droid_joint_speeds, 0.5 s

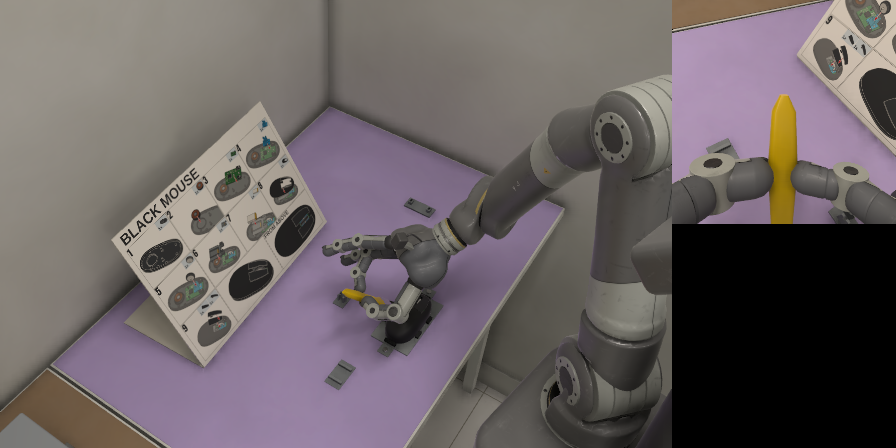R joints 33 8 12 145 63 60 -81, 464 77 139, 42 68 -61, 89 -43 13, 10, tips 0 -19 157, 30 95 176, 0 15 160, -30 94 177. Torso joints 676. Base. Camera -78 694 1220, 47 -48 -74, -72 -70 0

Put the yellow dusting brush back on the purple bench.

[-0.11, 0.19, 0.02, -0.70, -1.09, -0.29, 0.58, 1.00, 0.000, 0.000, 0.000, 0.000, 0.000, 0.000, 0.000, 0.000, 0.000, 0.000, 0.000, 0.000, -0.001, 0.000, 0.000, 0.000]
